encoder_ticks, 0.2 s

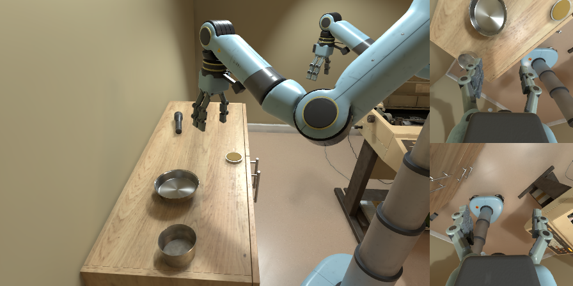R joints 29 0 85 0 -115 0, 516 -241 1100, 0 0 -100, 0 -100 0, 104. L joints 19 37 96 34 -113 -1, 441 461 1133, 2 7 -100, -6 -100 -7, 69. Torso joints 705. Camera -70 900 1482, 64 -56 -52, -66 -75 1
2383,2048,3020,2047,742,2048,104,2260,2469,3144,2436,767,2036,69,705

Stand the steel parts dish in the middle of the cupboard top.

2382,2047,3021,2047,741,2048,104,2269,2422,3153,2317,779,1946,30,705
